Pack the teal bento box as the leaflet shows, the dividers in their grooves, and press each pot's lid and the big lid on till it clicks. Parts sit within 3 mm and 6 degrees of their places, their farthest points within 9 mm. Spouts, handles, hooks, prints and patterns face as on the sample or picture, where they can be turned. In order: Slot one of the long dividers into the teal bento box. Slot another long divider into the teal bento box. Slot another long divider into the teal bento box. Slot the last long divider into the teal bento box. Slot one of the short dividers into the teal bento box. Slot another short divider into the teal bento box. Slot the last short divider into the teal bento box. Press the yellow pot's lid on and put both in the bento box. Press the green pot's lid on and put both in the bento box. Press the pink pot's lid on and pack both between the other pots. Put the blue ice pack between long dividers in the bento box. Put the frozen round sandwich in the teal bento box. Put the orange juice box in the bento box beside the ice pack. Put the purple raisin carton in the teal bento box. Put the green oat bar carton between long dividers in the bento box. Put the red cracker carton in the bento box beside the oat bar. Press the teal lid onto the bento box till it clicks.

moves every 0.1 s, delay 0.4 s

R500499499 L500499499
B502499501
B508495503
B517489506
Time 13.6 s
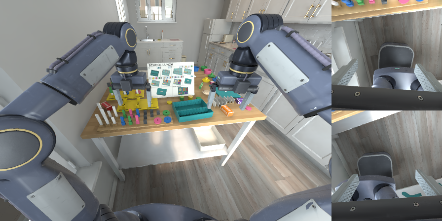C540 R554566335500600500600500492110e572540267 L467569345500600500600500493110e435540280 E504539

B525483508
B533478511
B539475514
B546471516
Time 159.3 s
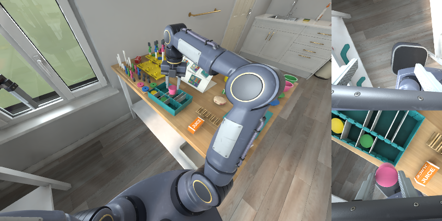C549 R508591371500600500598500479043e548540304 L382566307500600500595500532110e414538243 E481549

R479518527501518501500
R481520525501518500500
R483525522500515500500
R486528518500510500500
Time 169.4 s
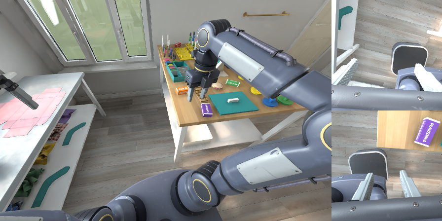C549 R531584342500600500595500531050e570538275 L382566307500600500595500532110e414538243 E481549

B493441498
B492439497
B492437497
B491433497
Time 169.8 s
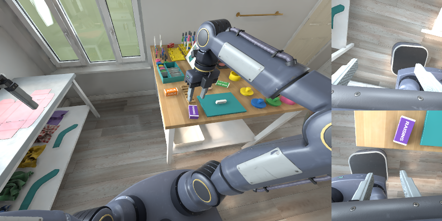C549 R531584342500600500595500531050e572538275 L382566307500600500595500532110e417538244 E481549

B491431497
B491431497
B491428497
B491426497
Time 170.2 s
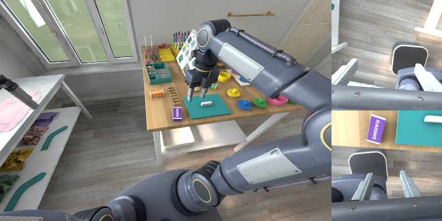C549 R531584342500600500595500531050e573538275 L382566307500600500595500532110e418538244 E481549

B491427497
B490426497
B490426497
B490424497
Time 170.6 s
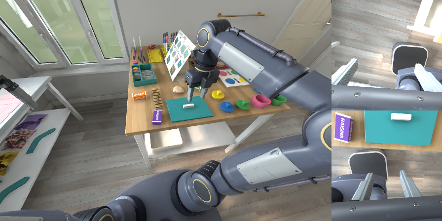C549 R531584342500600500595500531050e570538275 L382566307500600500595500532110e415538243 E481549

B491423497
B491424497
B490422497
B490424497
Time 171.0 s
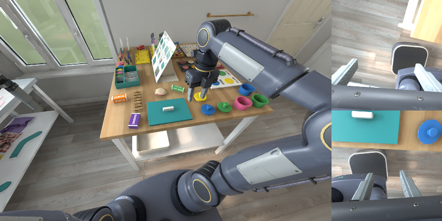C549 R531584342500600500595500531050e573538275 L382566307500600500595500532110e418538244 E481549

B490424497
B490424497
B490425497
B491426497
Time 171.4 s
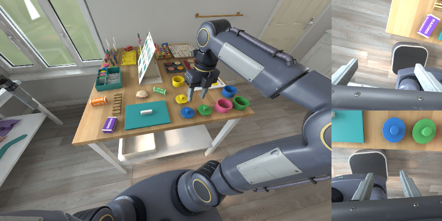C549 R531584342500600500595500531050e574538275 L382566307500600500595500532110e418538244 E481549

B491428497
B491427497
B491430497
B491433497
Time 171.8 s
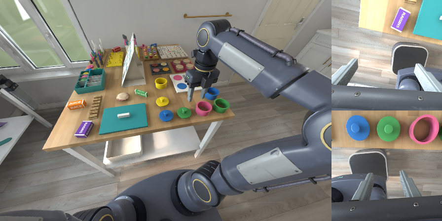C549 R531584342500600500595500531050e570538275 L382566307500600500595500532110e414538243 E481549

B491434497
B492435497
B492438498
B493441498
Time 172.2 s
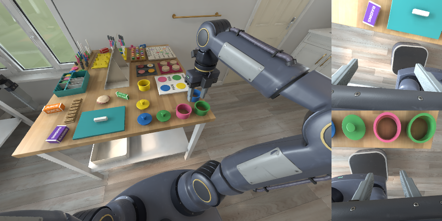C549 R531584342500600500595500531050e573538275 L381566307500600500595500532110e417538244 E481549

B493445498
B493447498
B493449498
B494451498
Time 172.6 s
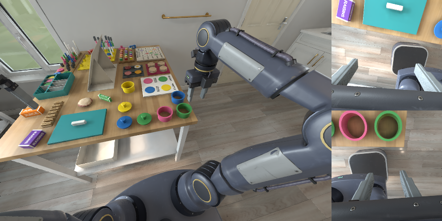C549 R531584342500600500595500531050e569538274 L381566307500600500595500532110e414538243 E481549

B494455498
B495458498
B495462498
B496465499
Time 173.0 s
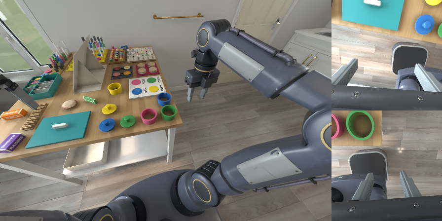C549 R531584342500600500595500531050e569538275 L381566307500600500595500532110e414538243 E481549

B496470499
B497473499
B497477499
B498481499
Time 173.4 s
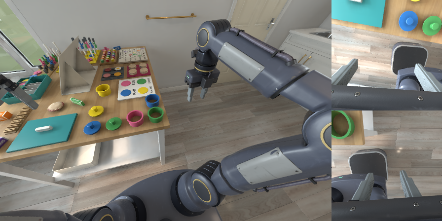C549 R531584342500600500595500531050e569538275 L381566307500600500595500532110e414538243 E481549

B498485499
B498489500
B499492500
hold
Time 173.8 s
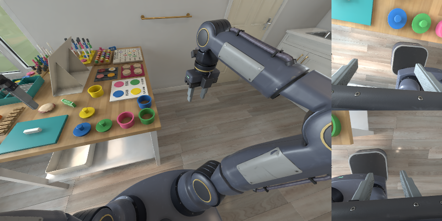C549 R531584342500600500595500531050e569538275 L381566307500600500595500532110e414538243 E481549

hold
hold
hold
hold
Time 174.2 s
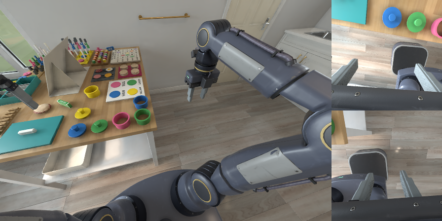C549 R531584342500600500595500531050e570538275 L381566307500600500595500532110e414538243 E481549

hold
R500497499 L500497499
R500491499e500492500 L500491499e500492500
R501485499e500484500 L501484499e500484499
R501479499e500479500 L501479499e500479499
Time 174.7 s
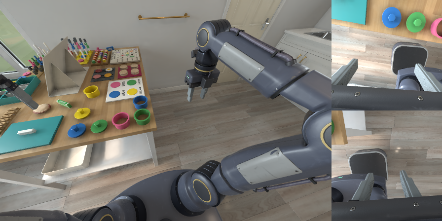C549 R531584342500600500595500531050e569538275 L381566307500600500595500532110e414538243 E481549

R501474499e500479501 L500474498e500479502
R500473499e499478501 L500474499e500479503
R500478499e500479500 L501478499e500479501
R501478499e500479500 L501478499e500479500
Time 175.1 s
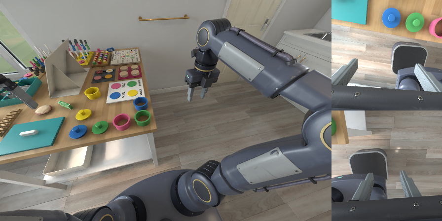C549 R531583342500600500595500531050e569539275 L382566307500600500595500532110e414539243 E481549

R501478498e500479500 L500477499e500479500
R501478498e500479500 L500478499e500479500
R500478499e500478500 L501478499e500478500
R500479499e500478500 L501479498e500478499
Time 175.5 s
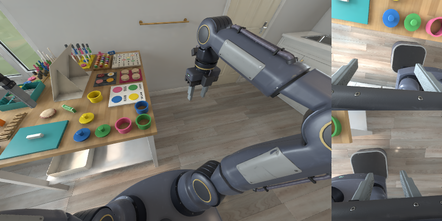C549 R531582342500600500595500531050e569539275 L382565307500600500595500532110e414539244 E481549

R500479499e500478500 L500478498e500478499
R501478499e500479500 L500478499e500479500
R501478499e500479500 L501478499e500479500
R501479499e500479500 L501479499e500479500
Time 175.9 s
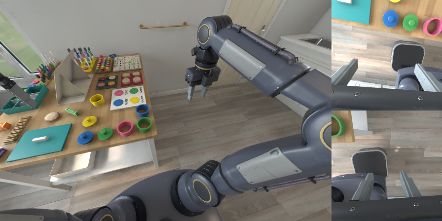C549 R531582342500600500595500531050e569538275 L382564308500600500595500532110e414538244 E481549

R500482498e500479499 L500482498e500479498
R500488498e501482499 L500488498e500481497
Re501490499 L501494499
R501498499 L501498499
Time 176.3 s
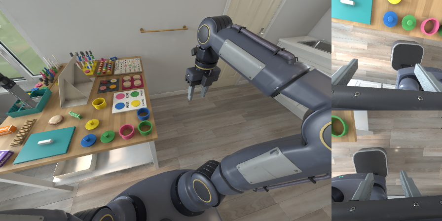C549 R531582342500600500595500531050e569539275 L382564307500600500595500532110e414539244 E481549

hold
hold
hold
hold
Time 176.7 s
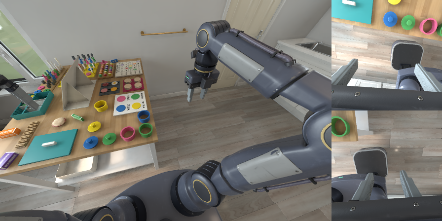C549 R531584342500600500595500531050e569538275 L381566308500600500595500532110e414538243 E481549

B500497504
B500491510
B501484517
B501478524
B502472531
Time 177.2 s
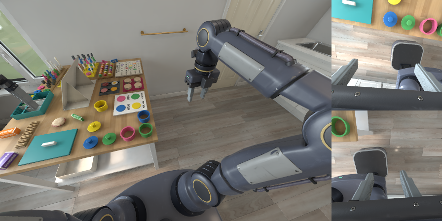C549 R531584342500600500595500531050e569538275 L381566307500600500595500532110e414538243 E481549

B502466538
B503461544
B504455550
B505449557
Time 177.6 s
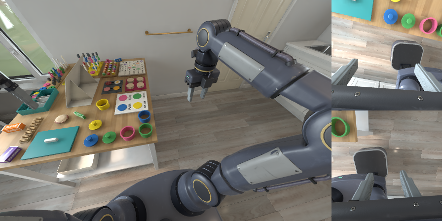C549 R531584342500600500595500531050e569538273 L382566307500600500595500532110e413538244 E481549

B505445562
B505441567
B506438571
B507436573
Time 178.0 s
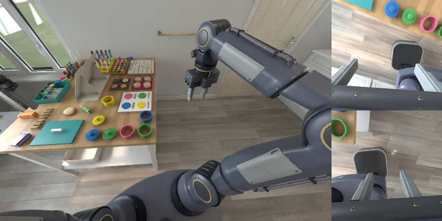C549 R531584342500600500595500531050e568538273 L382566308500600500595500532110e412538244 E481549

B507433576
R500500500 B507429580
B508426584
B508425584
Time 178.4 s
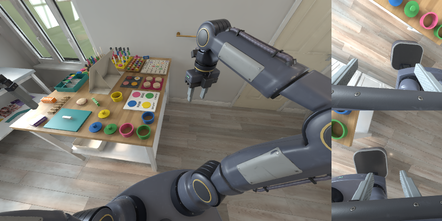C549 R531584342500600500595500531050e567538272 L381566307500600500595500532110e411538245 E481549

B508426583
B509424585
B508427583
B508427583
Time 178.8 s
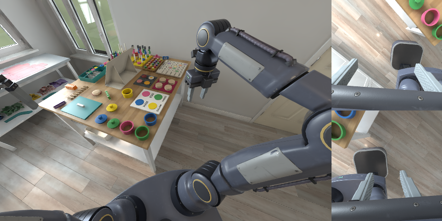C549 R531584342500600500595500531050e566538272 L381566307500600500595500532110e410538245 E481549

B508428582
B508430579
B507434574
B506436573
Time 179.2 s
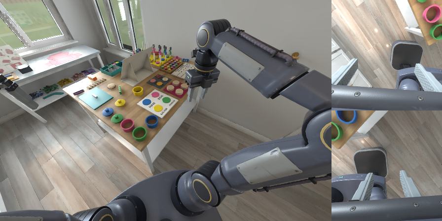C549 R531584342500600500595500531050e569538275 L381566307500600500595500532110e414538243 E481549

B506440567
B505445562
B504448558
B504453553
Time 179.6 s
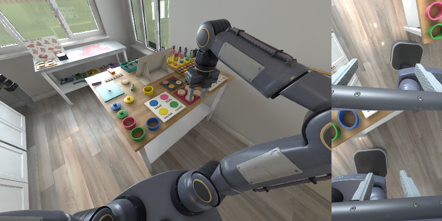C549 R531584342500600500595500531050e567538272 L381566307500600500595500532110e411538244 E481549

B503459547
B503465540
B502471532
B501477526
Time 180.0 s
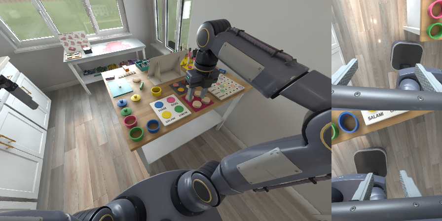C549 R531584342500600500595500531050e569538275 L381566307500600500595500532110e414538243 E481549

B501483519
B501490512
B500495505
B500496501
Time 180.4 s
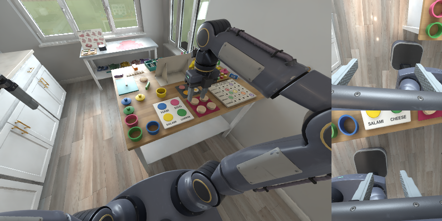C549 R531584342500600500595500531050e569538275 L381566307500600500595500532110e414538243 E481549

B502491500
B504484500
B506478500
B507472501
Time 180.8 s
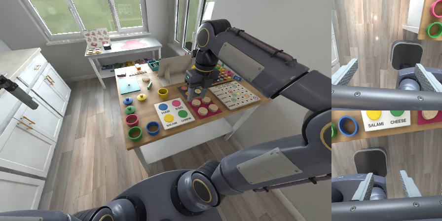C549 R531584342500600500595500531050e569538274 L381566307500600500595500532110e414538243 E481549

B509465501
B510458501
B511453501
B512449502
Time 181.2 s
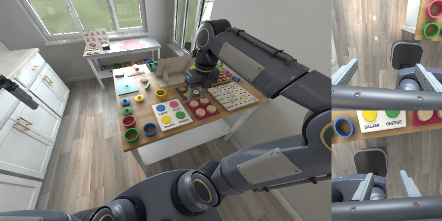C549 R531584342500600500595500531050e568538274 L382566307500600500595500532110e413538243 E481549

B514445502
B515441502
B516436502
B516435502
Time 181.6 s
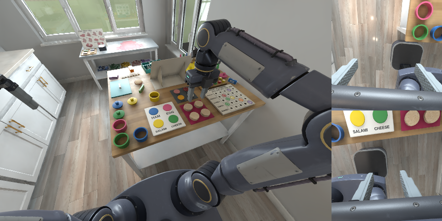C549 R531584342500600500595500531050e567538273 L382566308500600500595500532110e412538242 E481549

B517431502
B518429502
B518427502
B518427502
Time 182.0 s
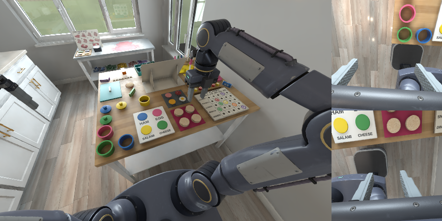C549 R531584342500600500595500531050e569538275 L381566307500600500595500532110e414538243 E481549

B518426502
B517430502
B517429502
B517432502
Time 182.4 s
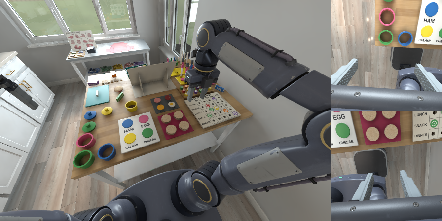C549 R531584342500600500595500531050e566538272 L382566307500600500595500532110e411538241 E481549

B516435502
B516436502
B514442502
B514445501
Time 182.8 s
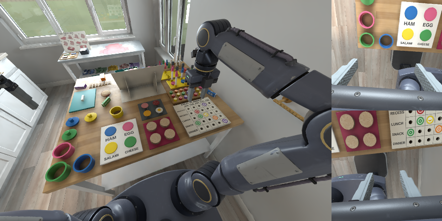C549 R531584342500600500595500531050e570538275 L381566307500600500595500532110e414538243 E481549

B512450501
B511456501
B510461502
B509466501
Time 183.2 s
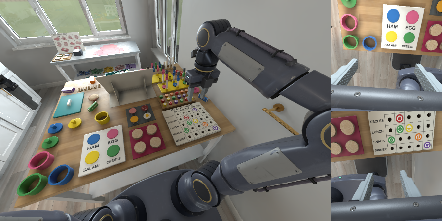C549 R531584342500600500595500531050e569538274 L381566307500600500595500532110e414538243 E481549

B507472501
B505479500
B503485501
B502492500
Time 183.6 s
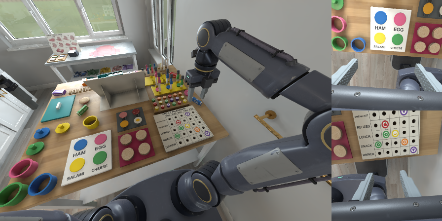C549 R531584342500600500595500531050e569538275 L381566307500600500595500532110e414538243 E481549

hold
hold
hold
hold
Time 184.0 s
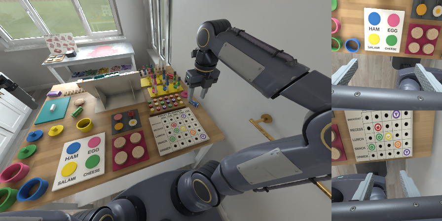C549 R531584341499600500595501531050e569538274 L381566307500600500595500532110e413538243 E481549

hold
R502503504500500500540
R504507510500500500540
R508513519500502500540
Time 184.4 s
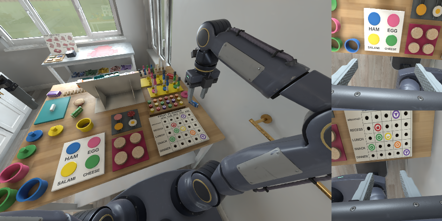C549 R531584342500600500595500531050e570538275 L381566307500600500595500532110e414538243 E481549

R511519528500505500540
R513524537500510500540
R514528541501515500540
R515529543501518500540
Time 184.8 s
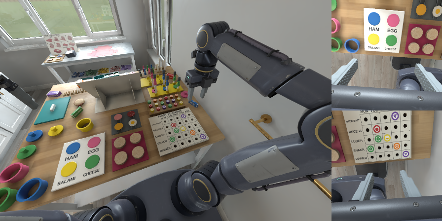C549 R532586345500600500595500531050e569538276 L381566307500600500595500532110e414538243 E481549

R516528543501519500540
R516528542501519500500
R516529542501519500500
R515528543500519500500
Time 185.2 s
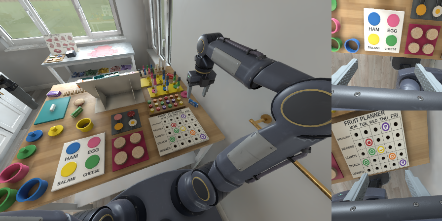C549 R537597361500600500599500515077e564537285 L381566307500600500595500532110e414538243 E481549

R515528543500519500500
R514528543501519500500
R514528542501519500500
R515528542501519499500
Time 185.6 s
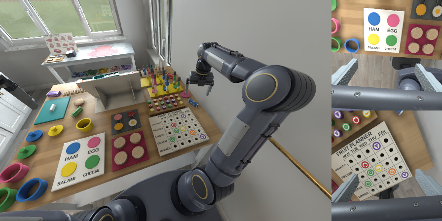C549 R544609379500600500599500487110e558540301 L381566307500600500595500532110e414538243 E481549

R515530543501519500500
R514533540501519500500
R513536536501519500500
R510541530501518500500
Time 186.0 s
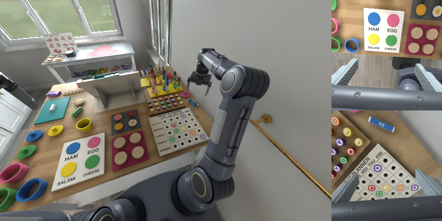C549 R549620396500600500593500463110e553549318 L382566307500600500595500532110e414538243 E481549

R508546523501517500500
R505546515500512500500
R503540508500507500500
R501529503501503500500
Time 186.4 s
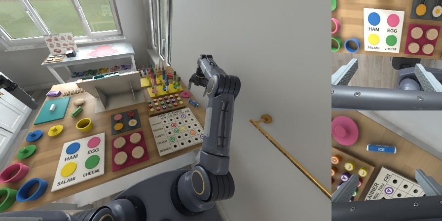C549 R556636415500600500577500436110e551565335 L382566307500600500595500532110e414538242 E481549

R500517500
R499507499
hold
R500499499
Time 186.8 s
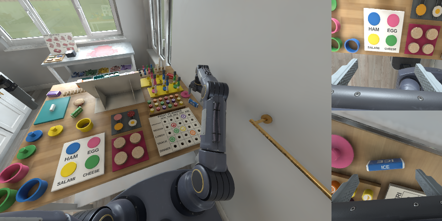C549 R558653420500600499566500425110e550578344 L382566307500600500595500532110e414538242 E481549

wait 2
R500503499
R500507499
R499513500
R499517500500500499500
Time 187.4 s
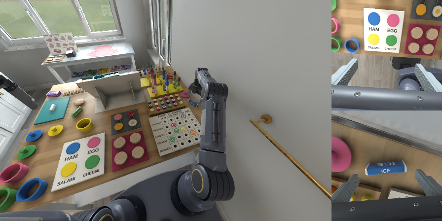C549 R558658421500600500566500425110e551580345 L382566307500600500595500532110e414538242 E481549

R500515500
R500509499500500500500
R500504499
hold
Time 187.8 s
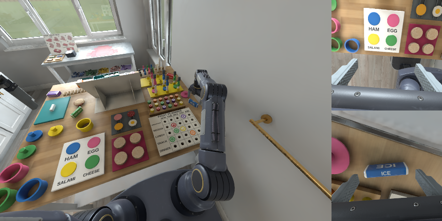C549 R558662421500600500566500425110e550581346 L382566307500600500595500532110e414538242 E481549

hold
R501499499500500500497
hold
R500499499
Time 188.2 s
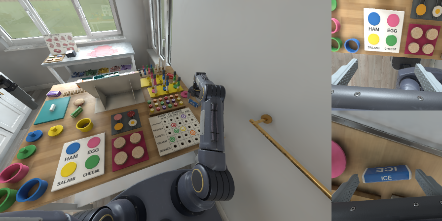C549 R558666421500600500566500425110e550584347 L382566307500600500595500532110e414538242 E481549

hold
R500499499500500500497
R500499499
R500499499500500500497
hold
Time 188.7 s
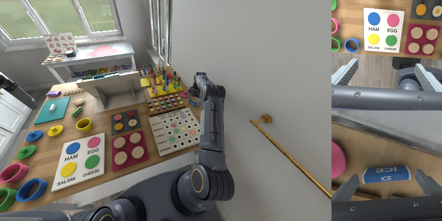C549 R558666421500600500566500425107e550584347 L382566307500600500595500532110e414538242 E481549

R500499499500500500497
hold
R500499499500500500497
hold
